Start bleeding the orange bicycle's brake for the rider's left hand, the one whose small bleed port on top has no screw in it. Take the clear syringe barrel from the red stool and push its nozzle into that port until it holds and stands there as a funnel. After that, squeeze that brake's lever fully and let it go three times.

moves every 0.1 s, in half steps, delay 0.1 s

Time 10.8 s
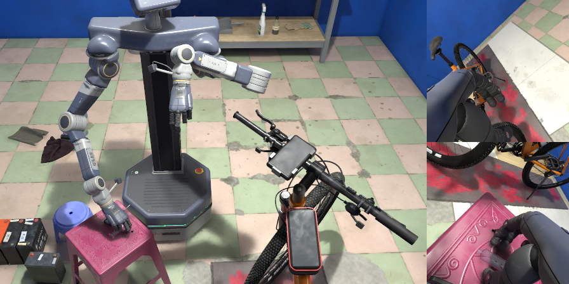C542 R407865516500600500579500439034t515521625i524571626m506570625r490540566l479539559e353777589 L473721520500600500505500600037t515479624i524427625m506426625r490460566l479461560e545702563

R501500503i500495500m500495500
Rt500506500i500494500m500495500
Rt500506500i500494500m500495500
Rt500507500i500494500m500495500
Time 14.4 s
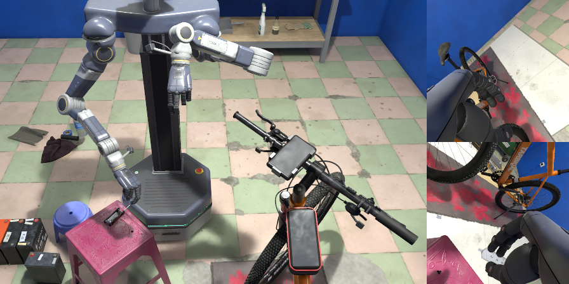C542 R424817517490594466586491450012t515531625i524558626m506559625r490543556l478542551e352761601 L473702520500600500505500600037t515479624i524427625m506426625r490460566l479461560e545682563

R551408504470490513500
R551408504470490513500
R551410504468490512500e542520503
R551410504468490512500
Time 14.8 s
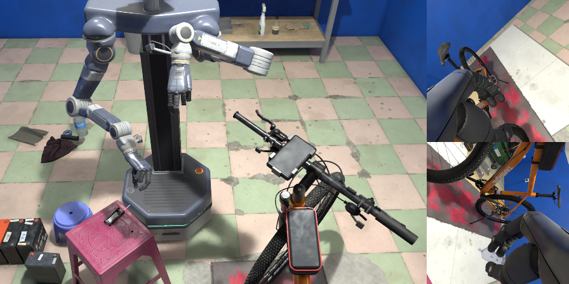C542 R435796516485582444590488459012t515531625i524558626m506559625r490543556l478542551e360766604 L473702520500600500505500600037t515479624i524427625m506426625r490460566l479461560e545682563

R551410504468490512500
R551410504468490512500
R551410504468490512500
R551410504468490512500
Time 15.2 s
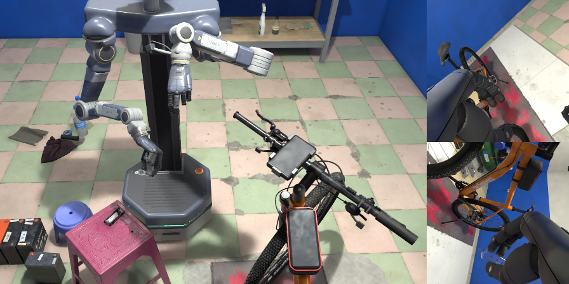C542 R446776516484565426594487469012t515531625i524558626m506559625r490543556l478542551e369769602 L473702520500600500505500600037t515479624i524427625m506426625r490460566l479461560e545682563

R552412502468490512500
R552412502468490512500
R550412506468488512500
R548416509468488512500
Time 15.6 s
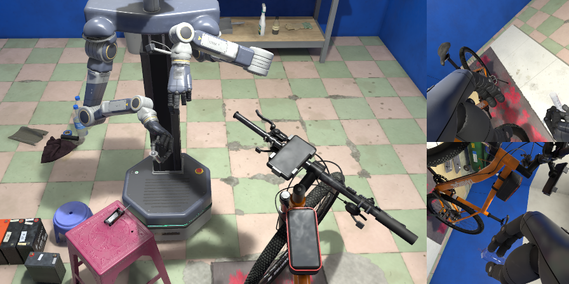C542 R457756516485544412597490478012t515531625i524558626m506559625r490543556l478542551e375768591 L473702520500600500505500600037t515479624i524427625m506426625r490460566l479461560e545682563

R544426512468490512500
R541436517466490511500e514478452
R536444521466488511500
R534450522468488512500
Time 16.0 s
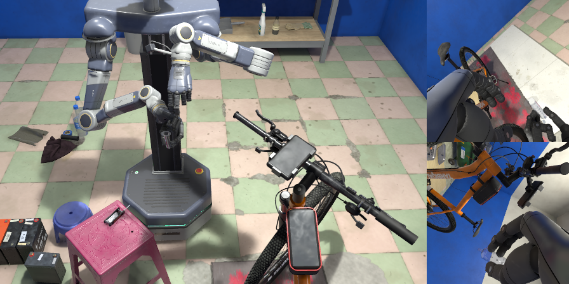C542 R467738517489520403599494488012t515531625i524558626m506559625r490543556l478542551e379763577 L473702520500600500505500600037t515479624i524427625m506426625r490460566l479461560e545682563

R527462518476492509500
R518474513483496506500
R509484508489498503500
hold
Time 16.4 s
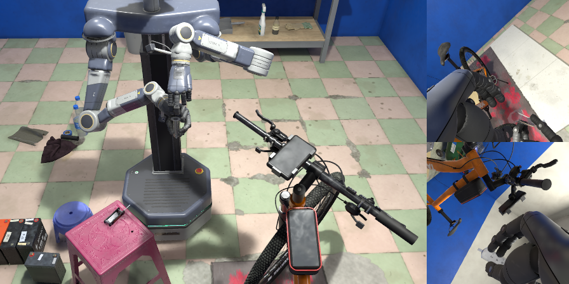C542 R474729521495500400600500495012t515531625i524558626m506559625r490543556l478542551e382760572 L473702520500600500505500600037t515479624i524427625m506426625r490460566l479461560e545682563

hold
hold
hold
R496500502
hold
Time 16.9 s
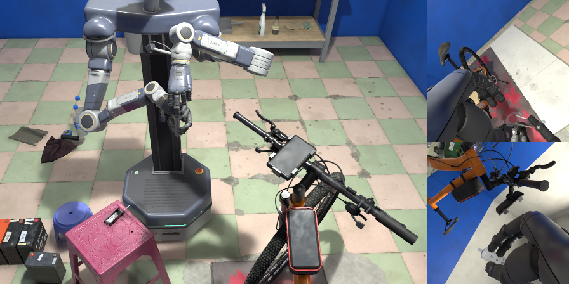C542 R474728521495499400600500495012t515531625i524558626m506559625r490543556l478542551e382760572 L473702520500600500505500600037t515479624i524427625m506426625r490460566l479461560e545682563

R496500502
hold
hold
L498506503497498501500
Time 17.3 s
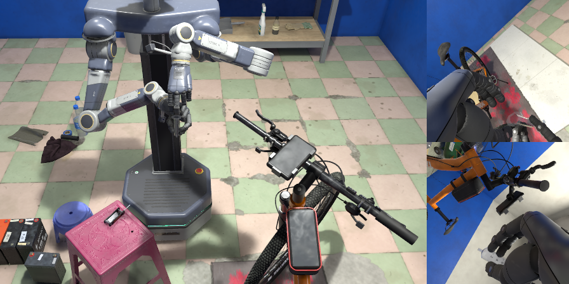C542 R474729521495499400600500495012t515531625i524558626m506559625r490543556l478542551e381760572 L473702520500600500505500600037t515479624i524427625m506426625r490460566l479461560e545682563

L497516505496498502500
L499530506494498503500
L499538506492496502500
L497536505495496501500
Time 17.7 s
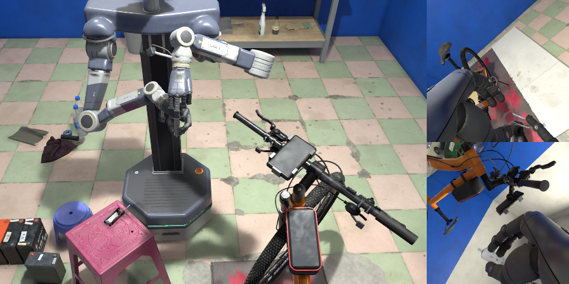C542 R473729521495499400600500495012t515531625i524558626m506559625r490543556l478542551e381760572 L473707521499600496503504600037t515479624i524427625m506426625r490460566l479461560e546685563

L496532502496498502500
L497528501497500501500
L497526501
L497518501e503506502
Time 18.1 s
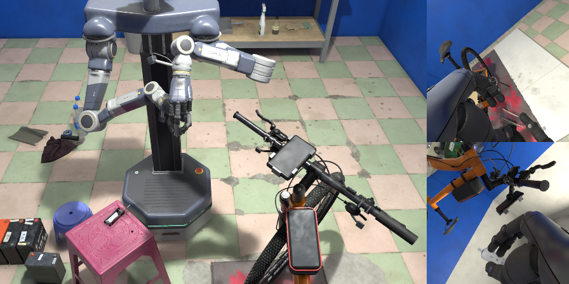C542 R474729521495499400600500495012t515531625i524558626m506559625r490543556l478542551e381760572 L473714521498600494502506600037t515479624i524427625m506426625r490460566l479461560e547690564

L499510502
L499504502
hold
hold
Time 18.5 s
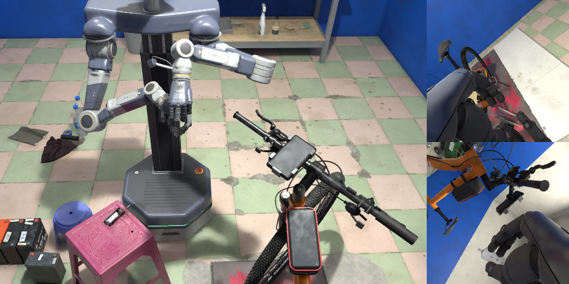C542 R474729521495499400600500495012t515531625i524558626m506559625r490543556l478542551e381760572 L473716521498600494502506600037t515479624i524427625m506426625r490460566l479461560e548691564

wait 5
Lt500495500i500505500m500504500
hold
Lt500495500i500505500m501504500
Lt500496500i500505500m501504500
Rt502515496i498491497m500493497 Lt500496500i500505500m500504500
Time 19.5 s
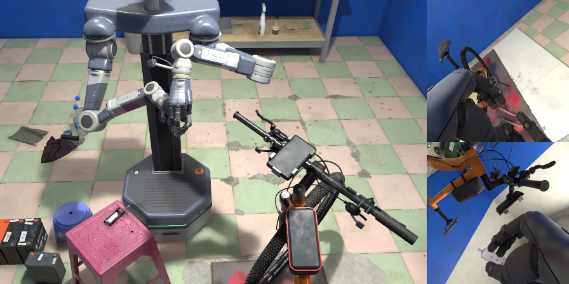C542 R474729521495499400600500495012t515531625i524558626m506559625r490543556l478542551e381760572 L473716520498600494502506600028t515474624i524432625m506430625r490460566l479461560e548691564

Lt500496500i500505500m500504500
Lt500496500i500505500m500504500
Lt500496500i500505500m500504500
Lt500496500i500506500m500504500
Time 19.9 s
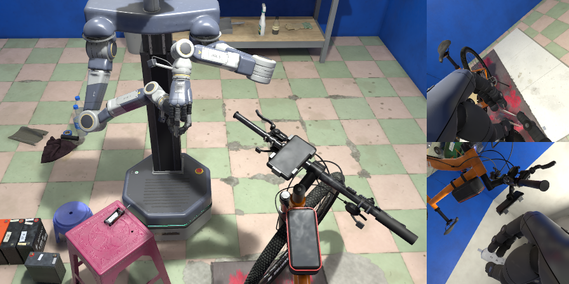C542 R474729521495499400600500495012t515530625i523557626m506558625r490543556l478542551e381760572 L473716520498600494502506600018t515470624i524439626m507436625r490460566l479461560e548691564

Lt500496500i500506500m500505500
Lt500501500i500501499m500505500
L498498503m500505500
Lt500495499i499504499m500500499
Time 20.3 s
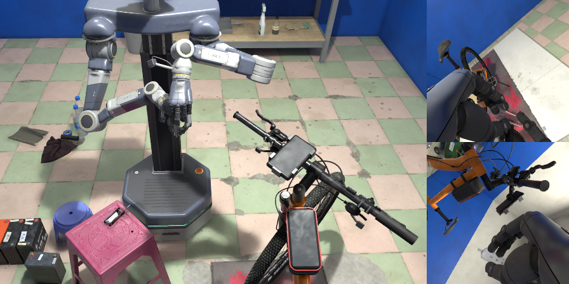C542 R474729521495499400600500495012t515530625i523557626m506558625r490543556l478542551e381760572 L473716520498600494502506600012t515469625i524443626m507441625r490460566l479461560e548691564

Lt501488497i499507499m500501499r500500498l500500498
Lt501486496i499507498m499502498r500500497
Li499507498m499504499r500500497l501500497
Lt501489497m500505498r500500497
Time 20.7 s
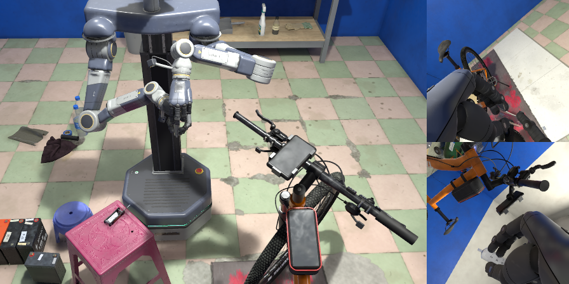C542 R474729521495499400600500495012t515530625i523557626m506558625r490543556l478542551e381760572 L473716521498600494502506600009t515467624i524444626m506441625r490460564l479461558e548691564

Li498508497r500500497l501499497
Lr500500497
Lt502488496r500500497l500500498
Lt502487496r500499497l500500498
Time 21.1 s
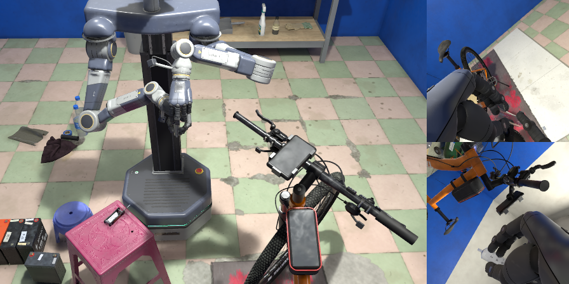C542 R474729521495499400600500495012t515530625i523557626m506558625r490543556l478542551e381760572 L473716521498600494502506600009t515467624i524444626m507442625r490460561l479460555e548691564

Rt501508498i499496498m500497499 Ll500500498
Rt500501500i500499500m500499500 Lt502488496r500499498l500499498
Rt500499500i500501500m500501500
Rt500498500i500503500m500503500
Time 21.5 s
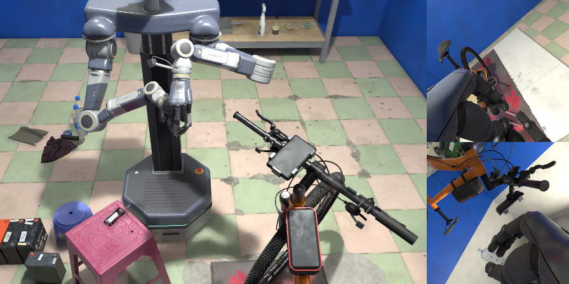C542 R474729521495499400600500495014t515529625i523558626m506558625r490543556l478542551e381760572 L473716521498600494502506600009t515467624i524444626m507442625r490459558l479460552e548691564

Rt500497500i500504500m500504500 Lt502488497r499499499l500499499
Rt500493500i500510500m500508500r500499502l500499501
Rt500495500i500509500m500508500r500497503l501497503
Rt500498499m500506500r500499505l501498505 Lr500498499
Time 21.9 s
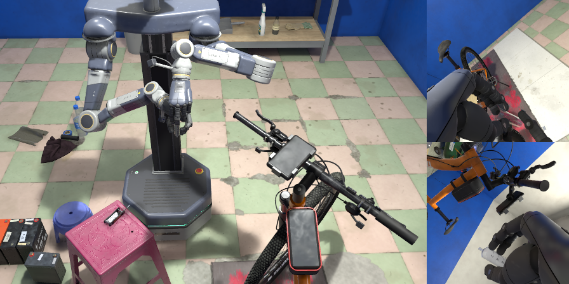C542 R474729521495499400600500495023t515525625i524564626m506564625r490543556l478541551e381760572 L473716521498600494502506600009t515467624i524444626m507442625r490458557l478458551e548691564

Rr500499503
Rr500500502l500500502
Rr500500502l500500502 L498494499
R499500506r500500502 L499486495
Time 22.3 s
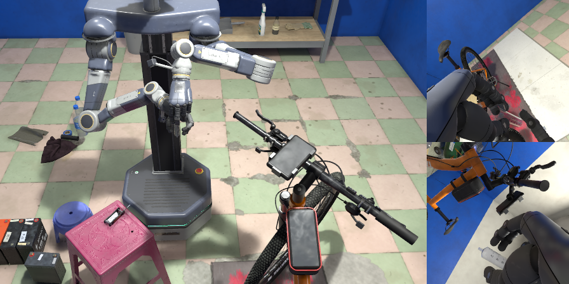C542 R474729521495499400600500495031t515523624i524570626m507569625r490541561l479539556e381760572 L473716521498600494502506600009t515467625i524444626m507442625r490457556l478458551e548691564

R498502511r500500502 L498472487
R500504516r500500502l500500502 L498458480
R501506519r500500502 L508452479
R500506521r500500502 L529452482500498500500
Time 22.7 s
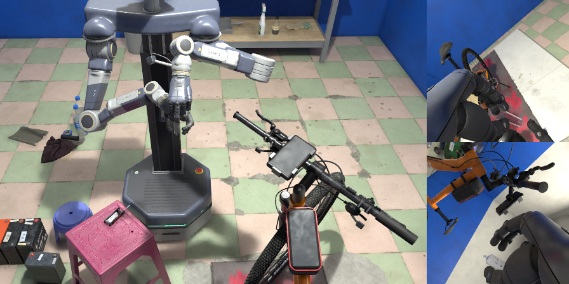C542 R474729523495499400600500495031t515523624i524570626m507569625r490541563l478539558e381761574 L473710518498600494502506600009t515467625i524444626m507442625r490457556l478458551e546688563

R500506521l501500501 L555458488e525486528
R501506522r500499501 L578466492503498499500
R500506523 L594470497503498499500
R499506522 L600472498503496499500i498509497m499504498
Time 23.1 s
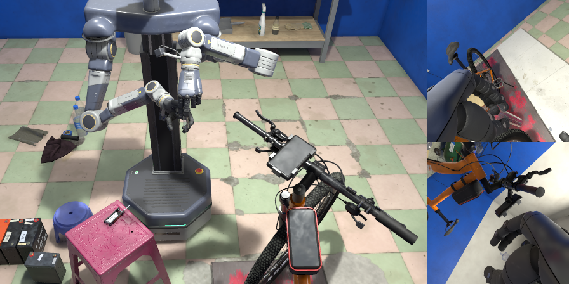C542 R474731528495499400600500495031t515523624i524570626m507569625r490540566l479539559e382763577 L486701514498600495500505600009t515467625i524444626m507442625r490457556l478458551e554687571

R492506518 L600472498503496499500e540508551
R484508516 L598474499504498498500e533504547
R472508512 L598472499504498498500e530504545
R462508510 L600472498503496499500e524504539
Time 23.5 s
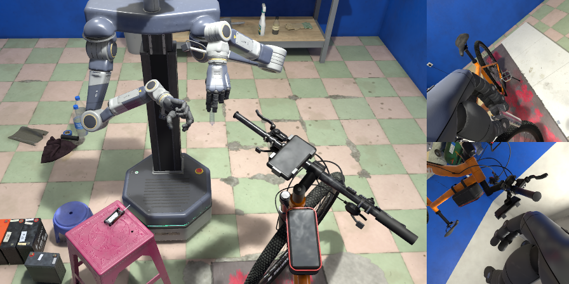C542 R472733531495499400600500495031t515523624i524570626m507569625r490540566l479539559e380765580 L506696513499600497498503600009t515467625i524444626m506442625r490457556l478458551e560688579

R454508508 L599474497501496498500e520502537
R451508509 L596476498502498497500
R449508508 L592482497502498497500
R450510506 L585494496501498498500
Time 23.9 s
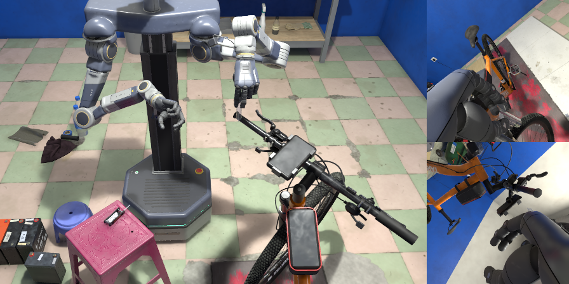C542 R464735533495499400600500495031t515523624i524570626m507570625r490540566l479539559e370765586 L528690513500600499497501600009t515467625i524444626m506442625r490457556l478458551e564689587

R450510506 L579506495t503488496m500503499e510510519
R450510506 L574512492e510510522
R449508508 L571516493
R454508508500500500500 L566516494
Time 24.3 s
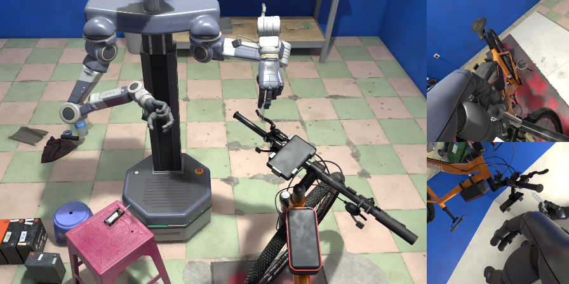C542 R453737534495499400600500495031t515523624i524570626m507570625r490540566l479539559e356759587 L546691511500600500496500600009t515467624i524444626m506442625r490457556l478458551e567691592

R462508506 L554514494
R472506505 L537508496
R482502503 L522504499
hold
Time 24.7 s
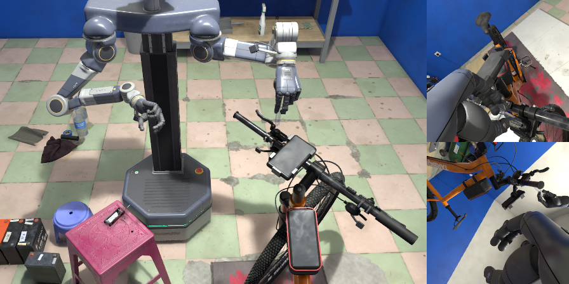C542 R445739535496499400600500496031t515523624i524570626m507570625r490540566l479539559e345751588 L559694509500600500496500600009t515467624i524444626m506442625r490457556l478458551e567693594

hold
hold
hold
hold
L495496501
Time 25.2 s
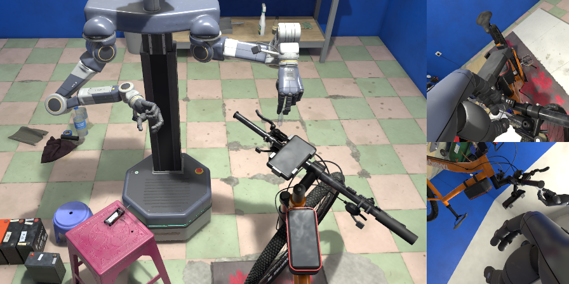C542 R444739535495499400600500495031t515523624i524570626m507570625r490540566l479539559e345751589 L560695509500600500496500600009t515467624i524444626m506442625r490457556l478458551e568694594

hold
hold
hold
L498500503
L495504504
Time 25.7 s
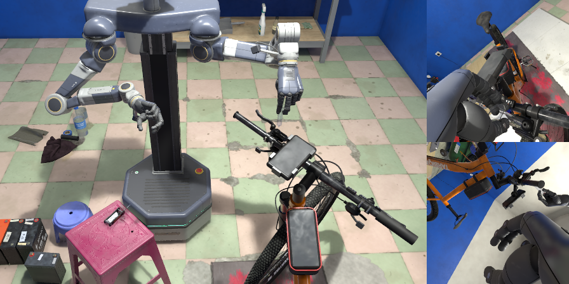C542 R444739535495499400600500495031t515523624i524570626m507570625r490540566l479539559e345751589 L559694509500600500496500600009t515467624i524444626m506442625r490457556l478458551e567693594

L494506503
L492506502
L494506503
L496506502
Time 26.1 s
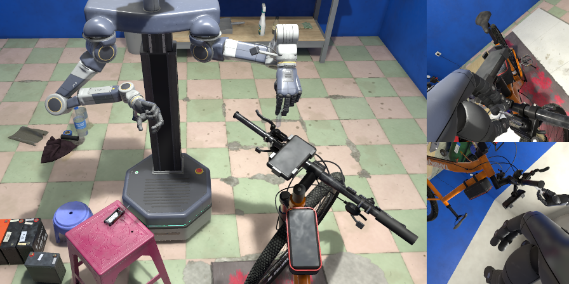C542 R444739535495499400600500495031t515523624i524570626m507570625r490540566l479539559e345751589 L559696509500600500496500600009t515467624i524444626m506442625r490457556l478458551e568695594

L498506503
L498506503
L498506503
L497506501
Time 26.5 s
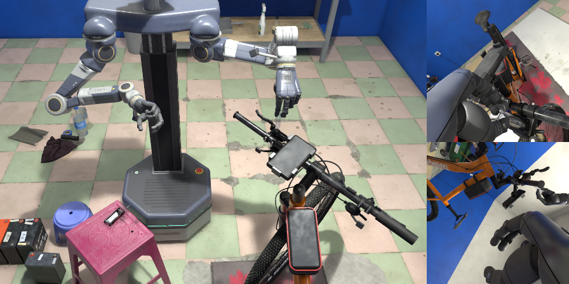C542 R444739535495499400600500495031t515523624i524570626m507570625r490540566l479539559e345751589 L558698510500600500496500600009t515467624i524444626m506442625r490457556l478458551e568696594

L497506501
L497506501
L498504503
hold
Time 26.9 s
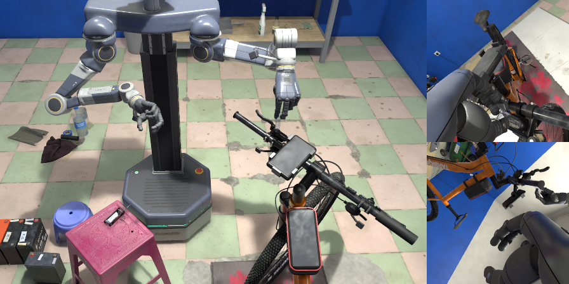C542 R444739535495499400600500495031t515523624i524570626m507570625r490540566l479539559e345751589 L558699509500600500496500600009t515467624i524444626m506442625r490457556l478458551e568697595

hold
hold
Lt502492498i498507497m500502499
Lt501497499i499502499m500501500
Lt500501500i500499500m500499500
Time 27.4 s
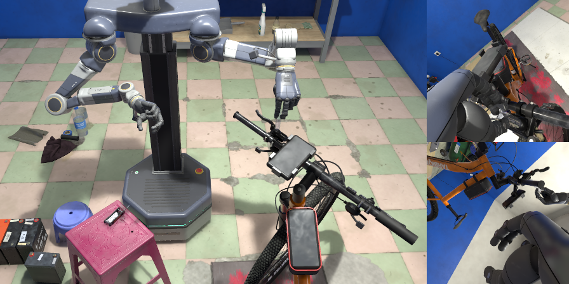C542 R444739535495499400600500495031t515523624i524570626m507570625r490540566l479539559e345751589 L558699510500600500496500600009t515467624i524444626m506442625r490457556l478458551e568697595

Lt500502500i500498500m500498500
Lt500503500i500497500m500496500
Lt500504500i500496500m500495500
Lt500505500i500490500m500494500r500502504l500502504
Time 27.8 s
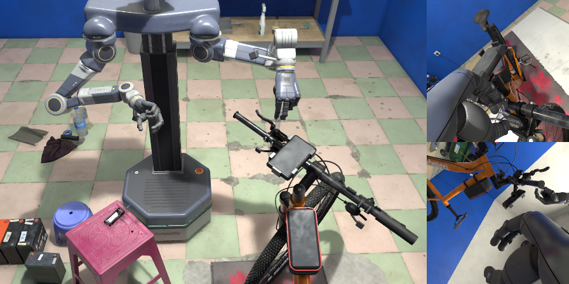C542 R444739535495499400600500495031t515523624i524570626m507570625r490540566l479539559e345751589 L558700510500600500496500600015t515470624i524441626m506438625r490457556l478458551e568698595

Lt500503500r500501503l500501503
Li500495500m500497500r500502506l501502506
Lr500501504
L499496502r500500504l501501504
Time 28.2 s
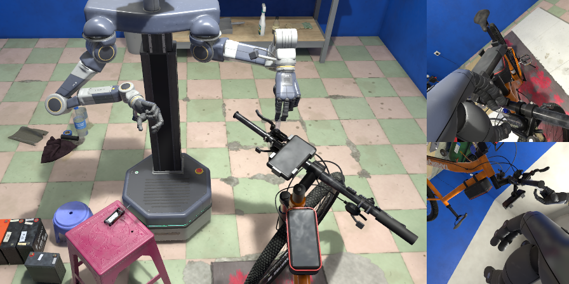C542 R444739535495499400600500495031t515523624i524570626m507570625r490540566l479539559e345751589 L558700510500600500496500600026t514474624i524433626m506433625r490459561l478461556e568698595

L499490502r500500502
L496484502r500500502
L496476502r500500502l500500501
L498470503502500501500r500500502e497470494
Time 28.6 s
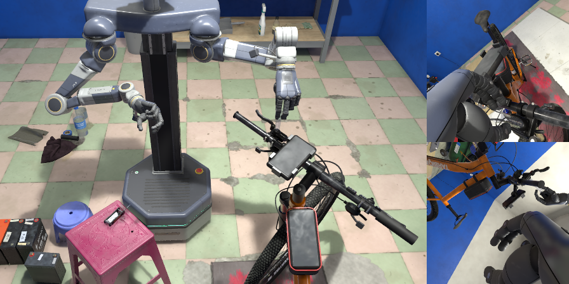C542 R444739535495499400600500495031t515523624i524570626m507570625r490540566l479539559e345751589 L558698510500600500496500600026t514474624i524433626m506433625r490459564l479461559e568697594

L499470506r500501501
L498476511
L497486517
L499494522
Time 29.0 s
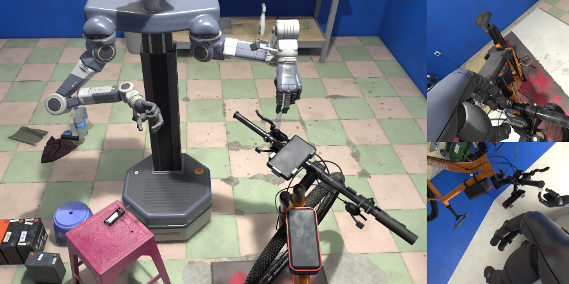C542 R444739535495499400600500495031t515523624i524570626m507570625r490540566l479539559e345750589 L558692511500600500496500600026t514474624i524433626m506433625r490460566l479461560e568692594

L500498523
L499500518
L497500510
L497498505
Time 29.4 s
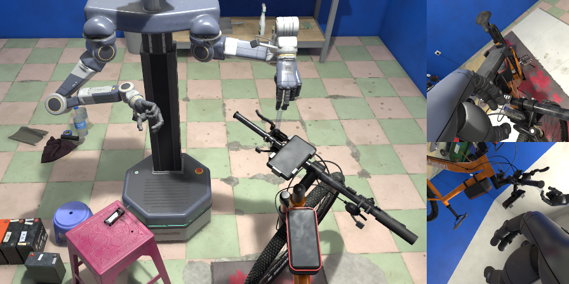C542 R444739535495499400600500495031t515523624i524570626m507570625r490540566l479539559e345750589 L559692515500600500496500600026t514474624i524433626m506433625r490460566l479461560e568693597

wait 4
L499498502
hold
hold
hold
L498500503
L498504503
